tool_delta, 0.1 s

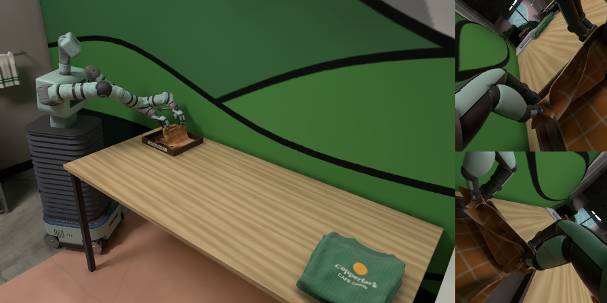R -350 908 2047, 29 95 -12, 88 -31 -35, 0, tips 14 33 105, 17 46 104, 5 43 106. L -265 912 2144, 24 95 -21, -71 32 63, 0, tips 13 -29 105, 18 -41 105, 3 -38 105. Base. Camera 1020, 1 45 89, 100 -3 0

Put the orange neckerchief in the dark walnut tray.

R502488506506500499500t502522490i500491496m500491495 L500511506494501501500t502478491i498515492m501507496 B500500500
